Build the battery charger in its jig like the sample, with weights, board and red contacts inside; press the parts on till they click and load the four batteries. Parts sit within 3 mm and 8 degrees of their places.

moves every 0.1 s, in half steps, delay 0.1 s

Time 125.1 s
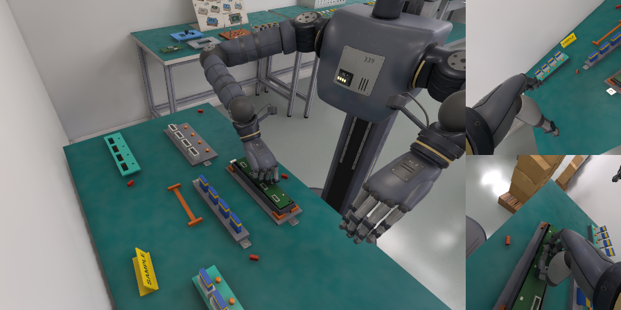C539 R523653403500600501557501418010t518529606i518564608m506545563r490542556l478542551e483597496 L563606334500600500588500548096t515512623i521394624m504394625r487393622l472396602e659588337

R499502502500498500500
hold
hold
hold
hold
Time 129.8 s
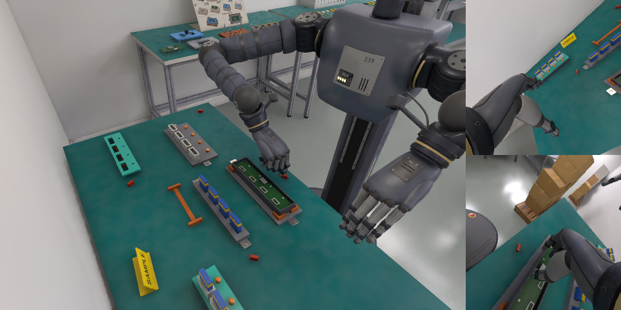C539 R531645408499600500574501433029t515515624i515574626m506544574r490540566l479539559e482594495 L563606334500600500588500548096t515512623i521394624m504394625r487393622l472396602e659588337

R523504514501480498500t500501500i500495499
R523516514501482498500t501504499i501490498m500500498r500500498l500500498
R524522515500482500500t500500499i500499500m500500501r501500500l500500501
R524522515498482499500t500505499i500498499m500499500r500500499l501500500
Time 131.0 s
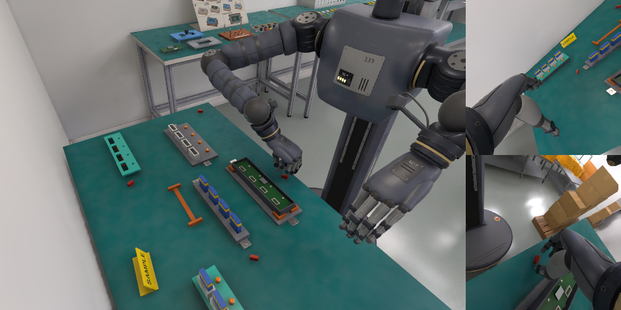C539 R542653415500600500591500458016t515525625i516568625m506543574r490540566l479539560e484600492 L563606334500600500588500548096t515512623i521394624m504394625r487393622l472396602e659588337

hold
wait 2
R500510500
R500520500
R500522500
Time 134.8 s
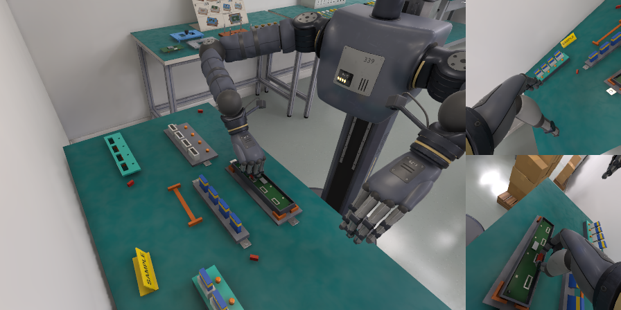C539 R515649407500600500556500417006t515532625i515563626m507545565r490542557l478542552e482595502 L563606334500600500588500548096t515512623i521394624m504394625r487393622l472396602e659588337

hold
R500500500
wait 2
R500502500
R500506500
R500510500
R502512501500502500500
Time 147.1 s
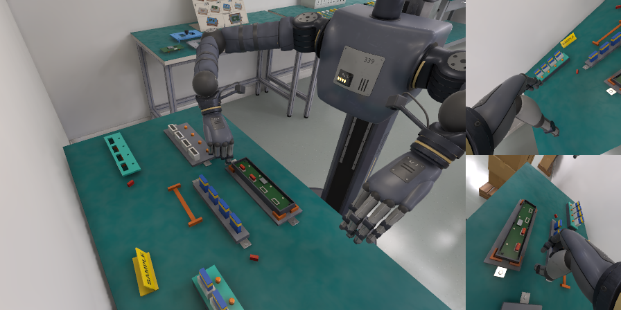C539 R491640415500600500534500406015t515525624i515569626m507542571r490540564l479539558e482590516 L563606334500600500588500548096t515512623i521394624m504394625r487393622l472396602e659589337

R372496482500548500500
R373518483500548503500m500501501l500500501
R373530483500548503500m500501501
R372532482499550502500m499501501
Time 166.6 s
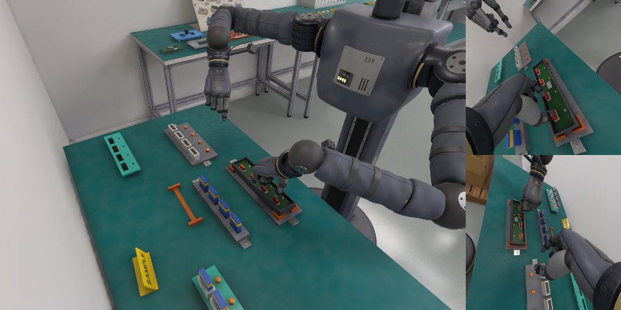C539 R493619443500600500503500400016t515525624i515569626m506543574r490540566l478540559e494577546 L527647390500600500556500417022t515479624i515427625m507457573r490459564l478459557e612614347

L500524500
L501532498r500501501l501501501
L503536497i499498501
L501536498
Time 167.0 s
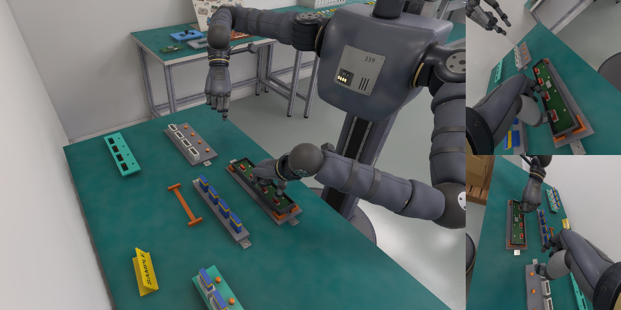C539 R494619443500600500503500400016t515525624i515569626m506543574r490540566l478540559e494577546 L527649390498600500556501417022t515480624i515429625m507457574r490459565l478459558e612615347

Li499497501
L503536497494500492500i500496501l500501501e496500499
L503536497489500488500
Lt501498501i500495502
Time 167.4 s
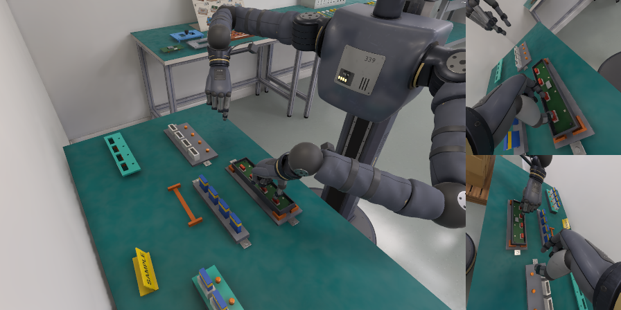C539 R494619444500600500503500400016t515525624i515569626m506543574r490540566l478540559e494577546 L526649390499600499556500417023t514481624i515429624m507457574r490460566l478460559e612614347

Li500493503l501500500
L505538494
L505538494495500493500t501497500i500491502
Lt501497500i499490502
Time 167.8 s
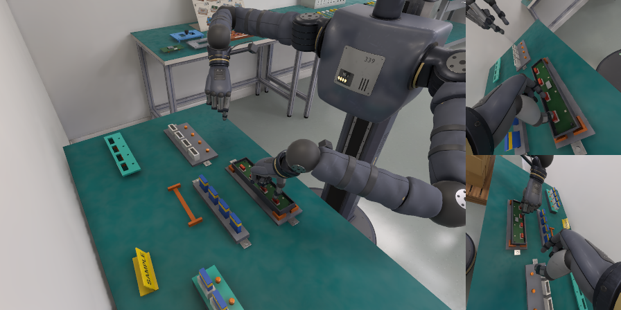C539 R494619444500600500502500400016t515525624i515569626m506543574r490540566l478540559e494577546 L526649391500600498556498417022t515481625i515431625m507457574r490460566l479461559e610613347

L504540495495500493500t501497500i499490502
L505544494503500497500t501496499i499489502
L506550492507500501500i499488502
L505550494506500499500i499488502
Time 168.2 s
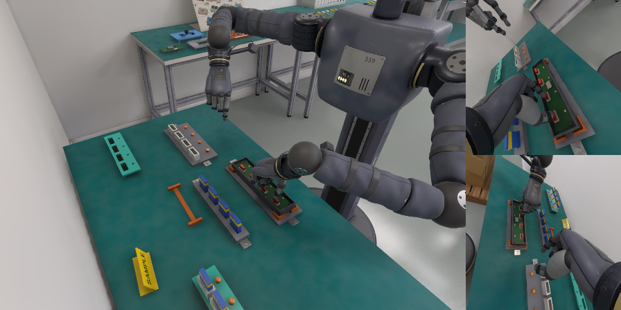C539 R494619444500600500503500400016t515525624i515569626m506543574r490540566l478540559e494577546 L526649390498600501555502417022t515480625i515430625m507457574r490460566l479461559e611614347

L503550497498500496500i500488501
L499550502489500488500
L499550502483500483500
R493504496 L500548500484500484500i499489502
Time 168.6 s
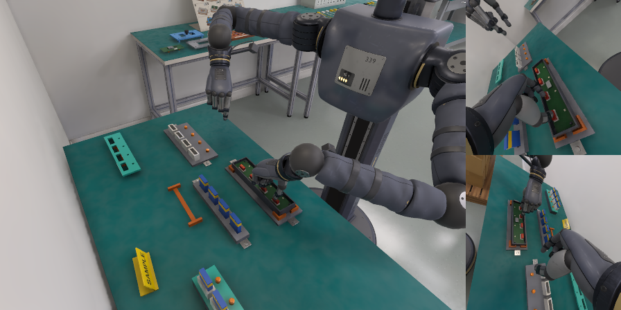C539 R494619443500600500503500400016t515525624i515569626m506543574r490540566l478540559e494577546 L526649390498600499555500417023t515481624i516429624m507457574r490460566l479461559e612615347

Li499487502
Lt500498500i498485503
Lt499501500i498483503
Lt499502500
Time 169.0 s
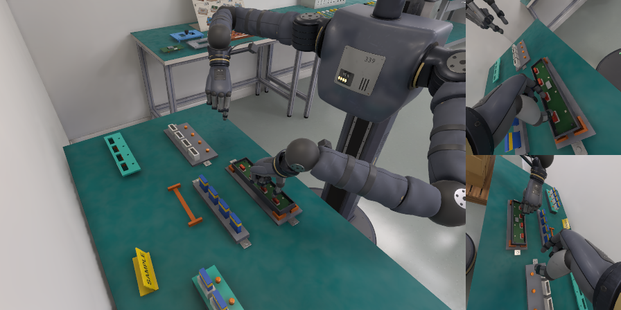C539 R494619444500600500502500400016t515525624i515569626m506543574r490540566l478540559e494577546 L526649391500600497555497417018t516477624i515431624m507457574r490460566l479461559e610613347

L506544492i499482502
L505520494i499481502
L503492497t500501500i499481501
L493488512497500495500
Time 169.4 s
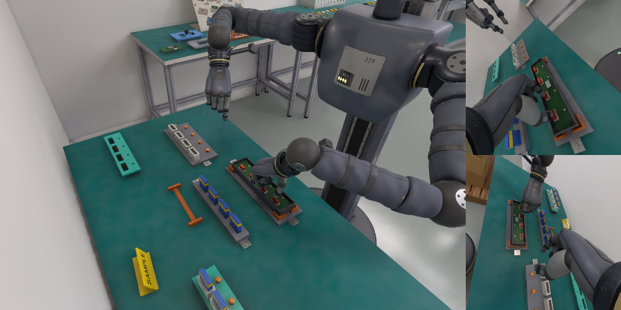C539 R493619443500600500503500400016t515525624i515569626m506543574r490540566l478540559e494577546 L527648390503600496555495417024t515479624i515423627m507457574r490460566l479461559e610613346

L480488530i500491500
L466492553502500501500i500509500
L453494572505500504500i501514499
L450502576505500504500
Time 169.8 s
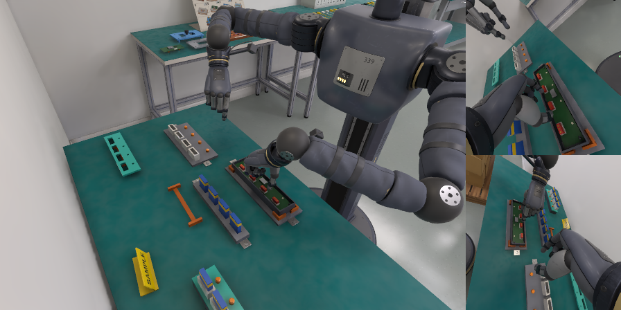C539 R493619443500600500502500400016t515525624i515569626m506543574r490540566l478540559e494577546 L521646398503600497555496417027t515480624i514418626m507457574r490460566l479461559e604612349

L455506567505500504500
L467506548505498504500i500502500
L483504530
L494508513
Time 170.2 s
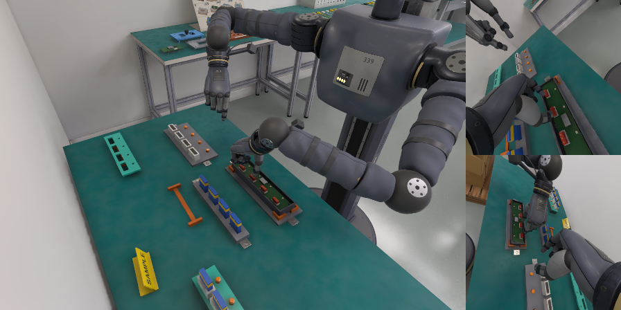C539 R493619443500600500502500400016t515525624i515569626m506543574r490540566l478540559e494577546 L512647411501600500556499417023t515480624i515426625m507457574r490460566l479461559e593614356

L497512503502500501500
L500522500
L500528500
L501534498
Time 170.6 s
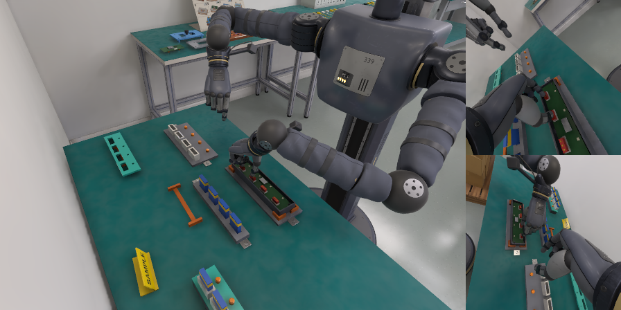C539 R493619443500600500503500400016t515525624i515569626m506543574r490540566l478540559e494577546 L512649412500600501556501417023t515480624i515427625m507457574r490460566l479461559e593616358

L503542497
Lt500498500
L501540496498500496500t501497501
L501540496495500493500i500499501
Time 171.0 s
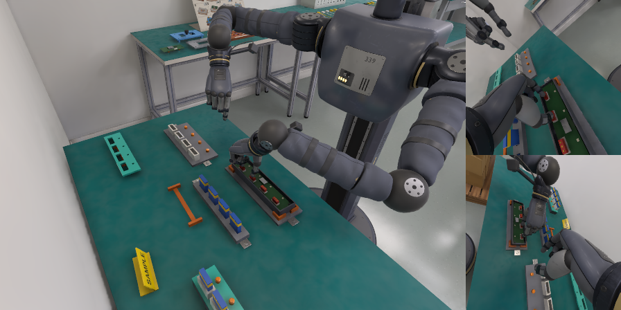C539 R494619443500600500503500400016t515525624i515569626m506543574r490540566l478540559e494577546 L512649413499600500556501417025t514482624i515428625m507457574r490460566l479461559e593616358

L501540496489500491500t501496501i500498501
Lt501495500e495498503
hold
L505542491495500493500t501494500i500495502
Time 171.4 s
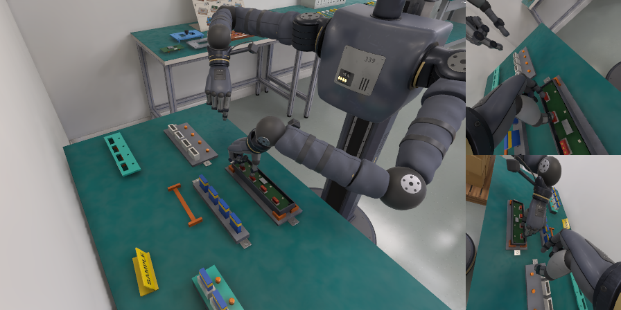C539 R494619443500600500502500400016t515525624i515569626m506543574r490540566l478540559e494577546 L511649413501600497556497417024t515483625i515429624m507457574r490460566l479461559e591615359

Lt501493500
L504536493t501496499i500492502
L504508493i500491502
L504482493i500490502
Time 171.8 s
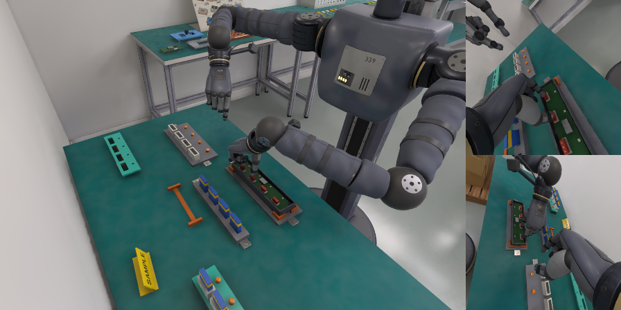C539 R494619443500600500503500400016t515525624i515569626m506543574r490540566l478540559e494577546 L511649413501600497556497417024t515481625i515428625m507457574r490460566l479461559e591614358

L501478498t500501500i500492501
L502484501t500503500i500499499
Lt500504500i500504499
Li500505499
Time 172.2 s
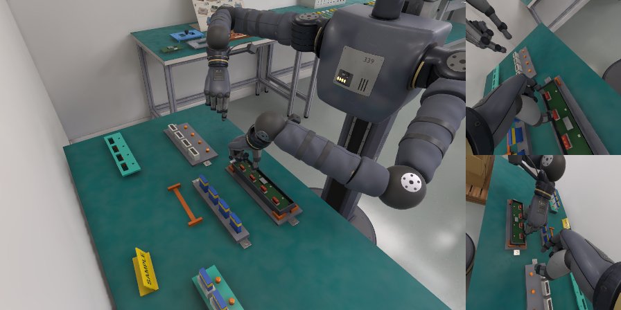C539 R493619443500600500503500400016t515525624i515569626m506543574r490540566l478540559e494577546 L512646412503600495555494417027t515480624i515420626m507457574r490460566l479461559e590612358

hold
Rt500496501i500505501m500500505
Rt500485502i502517502m499504521
Rt500473501i505527501m498525543
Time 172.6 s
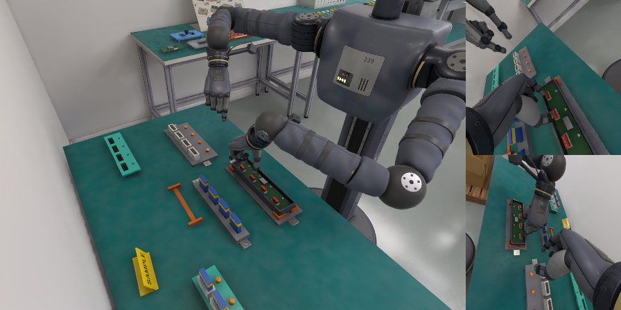C539 R493619443500600500503500400020t515523625i515572627m506543577r490540566l478540559e494577546 L512646412503600495555494417027t515482624i515424625m507457574r490460566l479461559e590612358

Rt501469498i505527498m499549545 L500500500
Rt501477496i506519496m501559527
Ri504510497m502537507
Rm501518500
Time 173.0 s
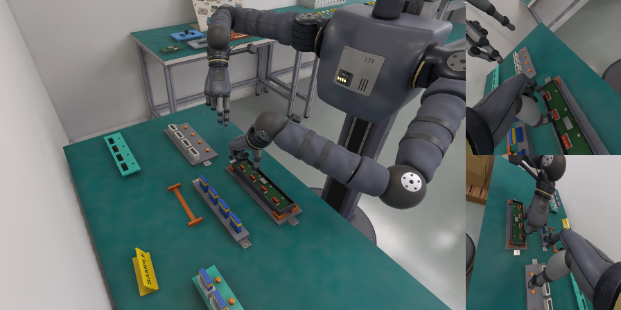C539 R493619443500600500503500400094t515490624i522602626m505596626r490540566l478540559e494577546 L512646412503600495555494417027t515482624i515424625m507457574r490460566l479461559e590612358

hold
Rm500503500
hold
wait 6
R484500500500506500500t500511502i501497500m500496500 L512484489500496500500
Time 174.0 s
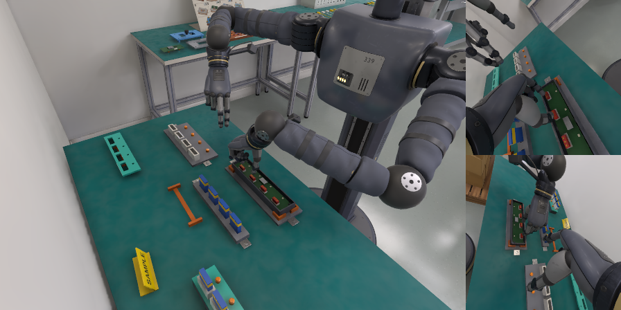C539 R493619443500600500503500400096t515488623i523603625m506606625r490540566l478540559e494577546 L512646412503600495555494417027t515482624i515424625m507457574r490460566l479461559e590612358

R462504499500512500500t500517502i501489500m500488500 L527468473500490500500
R429514498500524500500t500510501i500490500m500488500 L552460450502480501500
R399526496500534500500t500506500m500488500 L577462429502472501500
R382536495500540500500t499503500i500499499m500495500 L590464417502468501500
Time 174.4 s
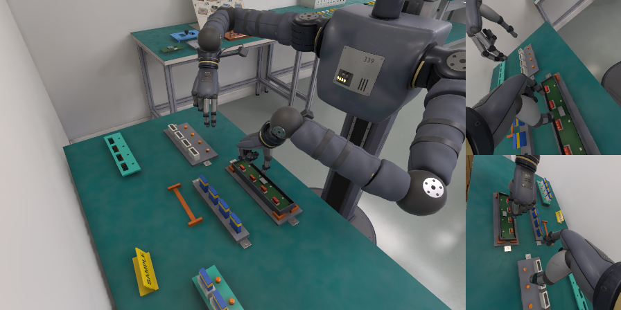C539 R481621443500600500489500401077t516501624i524592626m506595625r490540566l478540559e494577546 L520639404503600496565495424027t515482624i515424625m507457574r490460566l479461559e597610352

R373542496502542501500i500501500m501500500 L594462412503466500500
R368544496502544501500t500508500i500497500m500499500r500500498l501500499 L596462410501466498500
R368544496499546502500t500501500i500497500m500498500r499500500l501499501e478506461 L596464410501466498500
R368544496500544503500t500503500i500498500m500497500r500500499l501500500e477508452 L598464410503464500500e635458475
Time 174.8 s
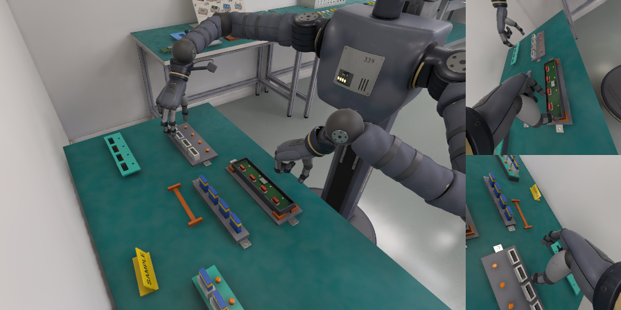C539 R453631442501600500458501409069t515507624i524591626m506591625r490540565l479540559e490580540 L541631385503600498582496443027t515482624i515424625m507457574r490460566l479461559e623607340

R368542496500544503500t500497500m500499500r500500501l500500501 L598462410502464501500
R369546495500544503500 L597464409500466500500
R370546496500544503500 L596468410500466500500
R383546496500540503500 L596470410500464500500
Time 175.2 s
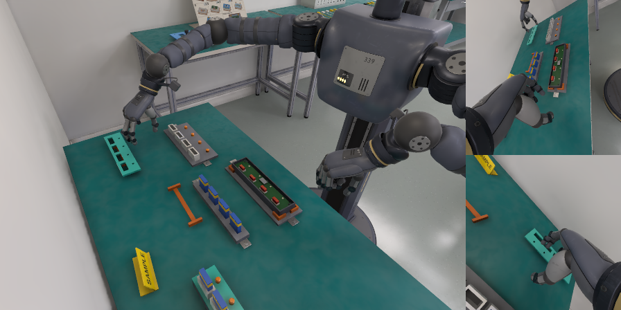C539 R425640441501600500431501428069t515505624i524590626m506589625r490540566l479539559e485584527 L562623365502600499594498467027t515482624i515424625m507457574r490460566l479461559e654597338

R403546497500534503500 L594472412500466500500
R432544498500524503500 L585476423500470500500
R459542499500514503500 L572482435500474500500
R480526499 L550490453500482500500
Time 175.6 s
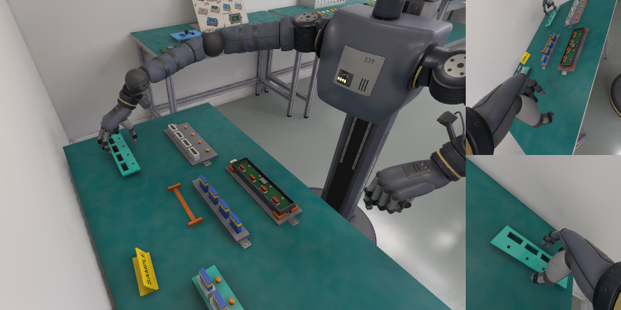C539 R406650440501600500417501444070t515505624i524590626m506589625r490540566l479539560e481589511 L582617347501600499600499491027t515482624i515424625m507457574r490460566l479461559e681581346

R493508499 L529498472500490500500
L513502487
L505502497500498500500
hold
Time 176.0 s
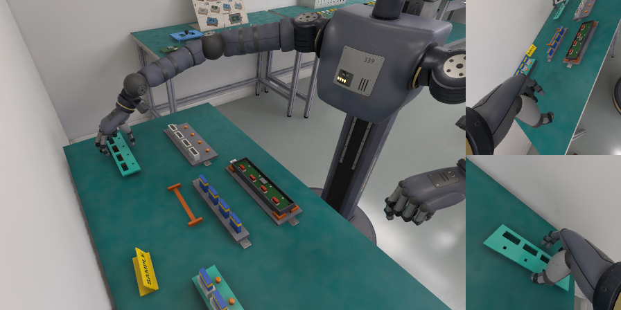C539 R404652440500600500416500446070t515505624i524590626m506589625r490540566l479539560e481590508 L588616342501600500600499498027t515482624i515424625m507457574r490460566l479461559e689572352

hold
hold
R500510500500502500500
R500520500
R501522498
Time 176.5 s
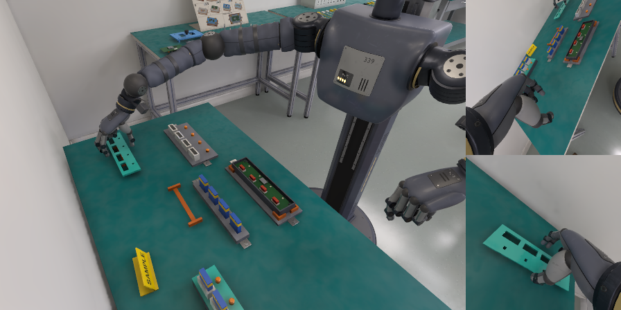C539 R404653440500600500416500446070t515505624i524590626m506589625r490540566l479539560e481591508 L588616342501600500600499498027t515482624i515424625m507457574r490460566l479461559e689572352

R500516500
L500500500
hold
hold
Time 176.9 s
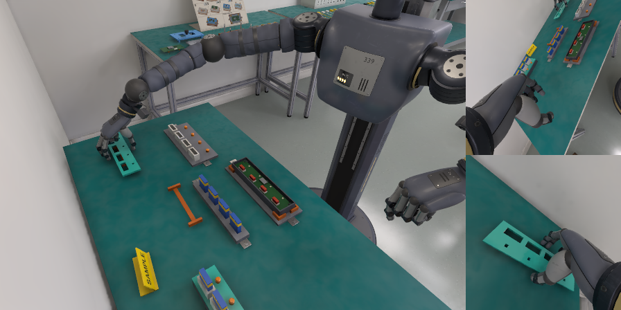C539 R404657440500600500416500446070t515505624i524590626m506589625r490540566l479539560e482592507 L588616342501600500600499498027t515482624i515424625m507457574r490460566l479461559e689572352

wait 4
Rt500505500i500496500m500495500
hold
Rt500505500i500496500m500495500
Rt500504500i500496500m500495500
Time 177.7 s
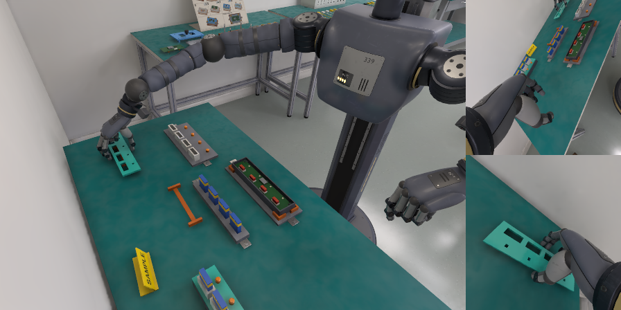C539 R404657440500600500416500446062t515509624i524586626m506585625r490540566l479539560e482592507 L588616342501600500600499498027t515482624i515424625m507457574r490460566l479461559e689572352

Rt500504500i500496500m500495500
Rt500504500i500495500m500495500
Rt500499500i500495500m500499500
Ri500495500
Rt500504500i500499500m500498500
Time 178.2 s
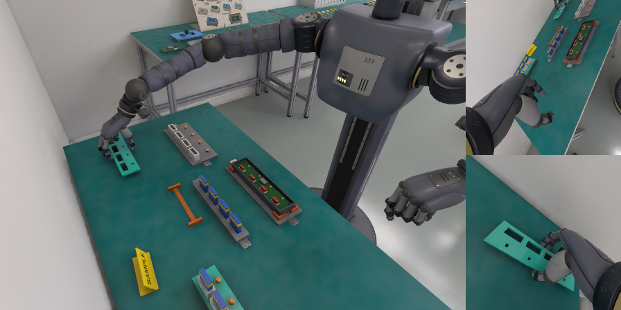C539 R404657440500600500416500446056t515510624i524581626m506581626r490540566l479539560e482592507 L588616342501600500600499498027t515482624i515424625m507457574r490460566l479461559e689572352

Rt501511499i500498499m500495499r500500498l500500498
Rt501517498i500496499m500493498r500500497
Ri499494499l501500497
R500494500t500516498i499492499m500491498r500500497e499490502
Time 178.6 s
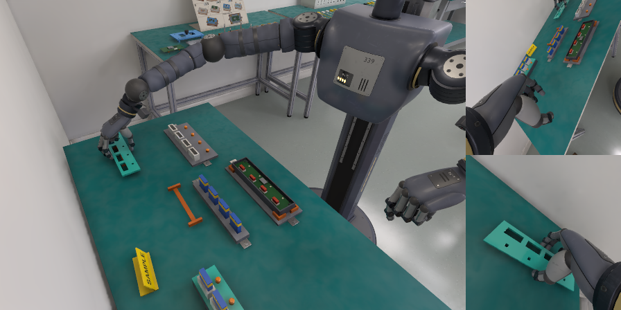C539 R404657440500600500416500446054t515512624i524581625m506581625r490540565l478539558e482592507 L588616342501600500600499498027t515482624i515424625m507457574r490460566l479461559e689572352

R500482500t500515499r500500497l501501498
R507472498i500492500r500500497l501501498
R521472494r500500497l500500498
R543472486t501516498r500500497l500500498
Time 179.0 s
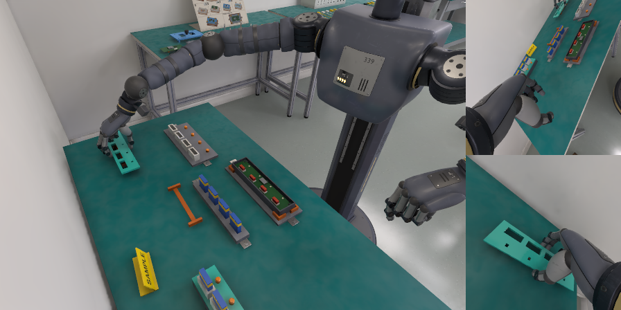C539 R405654440500600500416500446053t515512624i524580625m506580625r490540561l479540555e481590509 L588617342501600500600499498027t515482624i515424625m507457574r490460566l479461559e689572352

R570472478
R591472472r500501498l500501498
R601472467
R605472465
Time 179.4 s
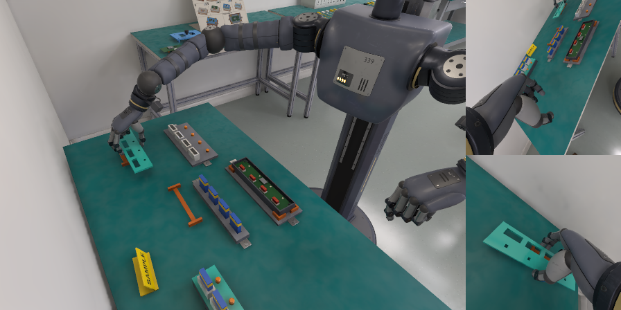C539 R419648436500600500416500446053t515512624i524580626m506580625r490540558l479540553e482587516 L588616342501600500600499498027t515482624i515424625m507457574r490460566l479461559e689572352

R605472465498498499500i499493499r499501499l500501499e501484514
R605472465
R605472465
R605478465r500501499l500500499
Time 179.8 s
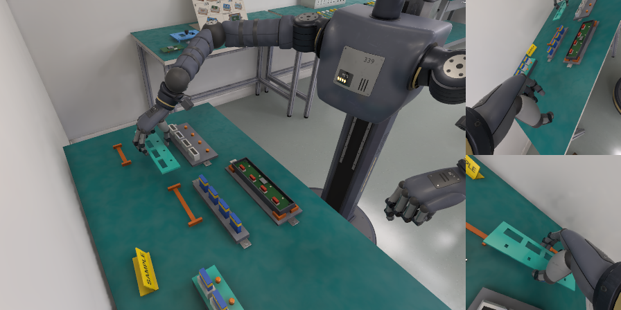C539 R442642428499600499416499446053t515512624i524580625m506580625r490541557l478542552e483584520 L588616342501600500600499498027t515482624i515424625m507457574r490460566l479461559e689572352

R605488465
R606496463
R605496465e493504455
R605496465e493502450
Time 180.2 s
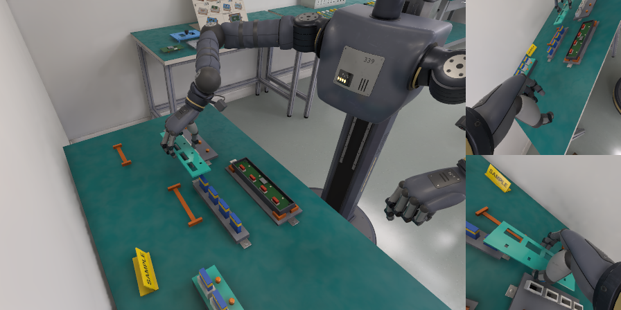C539 R465639421500600499416499446053t515512624i524580625m506580625r490542556l478542551e482586516 L588616342501600500600499498027t515482624i515424625m507457574r490460566l479461559e689572352

R605496465501498498500e494506438
R605504465e497514432
R605512465e500518425
R605520465e504522420
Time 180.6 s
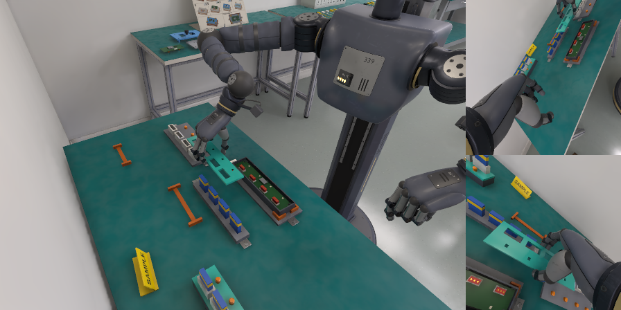C539 R488638413500600500416500445053t515512624i524580625m506580625r490542556l478542551e480587503 L588617342501600500600499498027t515482624i515424625m507457574r490460566l479461559e689572352

R603524466e513524409
R597524468
R586522472
R566522480
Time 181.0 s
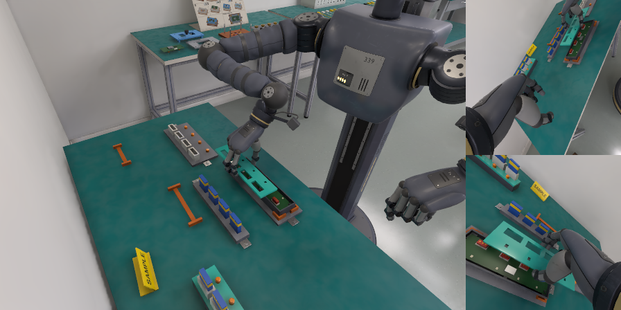C539 R511643406500600500416500445053t515512624i524580625m506580625r490542556l478542551e483593485 L588616342501600500600499498027t515482624i515424625m507457574r490460566l479461559e689572352

R543524486
R522518492
R507510498
R500504500
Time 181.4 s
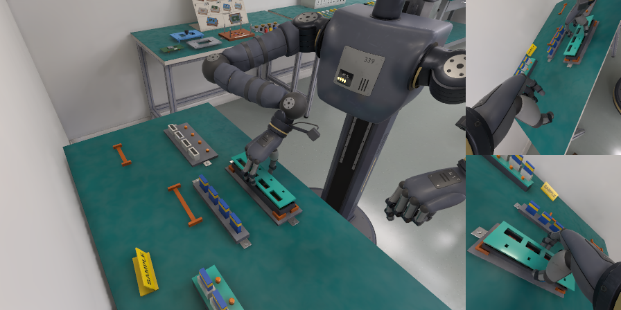C539 R521648402500600500416500445053t515512624i524580625m506580625r490542556l478542551e487598475 L588617342501600500600499498027t515482624i515424625m507457574r490460566l479461559e689572352

hold
hold
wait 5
R502504501
R502508501500500497500
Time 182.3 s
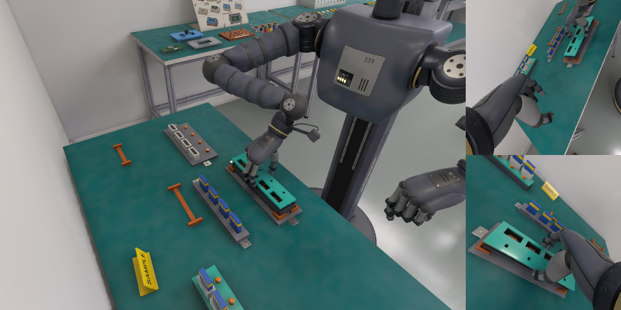C539 R521648402500600500416500445053t515512624i524580625m506580625r490542556l478542551e487598475 L588616342501600500600499498027t515482624i515424625m507457574r490460566l479461559e689572352

R502508501
R499506502
R500508500
R500508500
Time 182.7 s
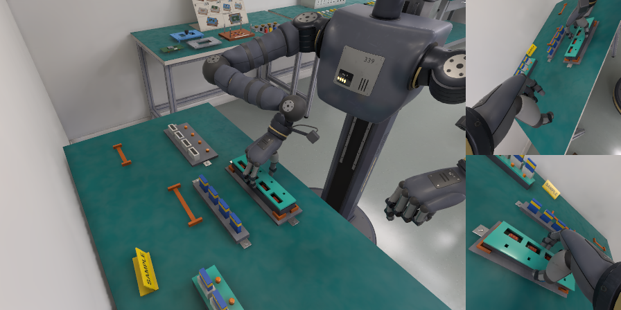C539 R521650402502600500416501445053t515512624i524580625m506580625r490542556l478542551e487599476 L588616342501600500600499498027t515482624i515424625m507457574r490460566l479461559e689572352

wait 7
Rt501508500i500496500m500496500
R500498500t499500500i500499500m500499500
Rt500499500i500502500m500501500
R500496500t500498500i500503500m500503500
R500486500500500503500t500498500i500503500
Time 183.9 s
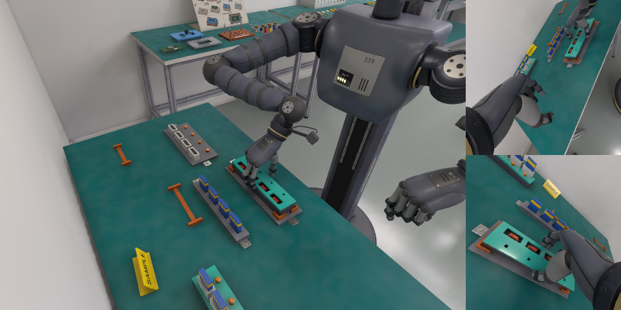C539 R521651402502600500416501445056t515510625i524581625m506581625r490542556l478542551e487599476 L588617342501600500600499498027t515482624i515424625m507457574r490460566l479461559e689572352

R500476500
R501482498t500499500m500501500r500499502l500499501
Rm500501500r500499504l500499504
R500498500t500501500l500499503
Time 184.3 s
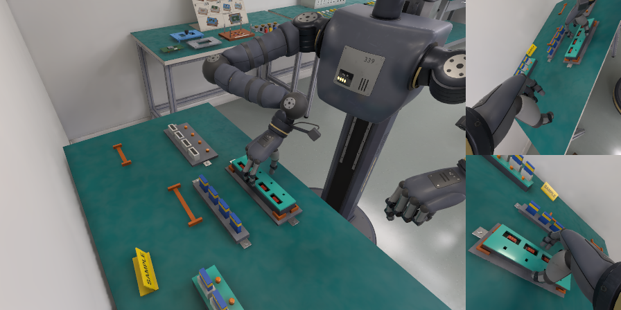C539 R522647402500600500416500445060t515508625i524584625m506583625r490542556l478541551e487598475 L588616342501600500600499498027t515482624i515424625m507457574r490460566l479461559e689572352

Rr500499506l501499505
hold
Rr500499505l500500503
Rt500508500i500492500m500492500r500500503l501499503
